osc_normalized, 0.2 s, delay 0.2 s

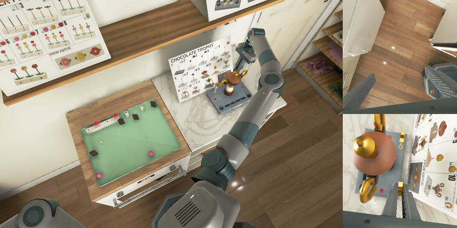R 226 -910 1009, 8 19 -98, 84 -53 -4, 11. L 560 553 1072, 0 0 -100, 0 -100 0, 128. Base. Camera 119 9 2063, 25 -38 -89, -85 -52 -2

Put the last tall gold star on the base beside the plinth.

[0.004, 0.000, 0.002, 0.000, 0.000, 0.000, 0.88, 0.003, -0.001, -0.001, 0.000, 0.000, 0.000, -1.00, 0.000, 0.000, 0.000]
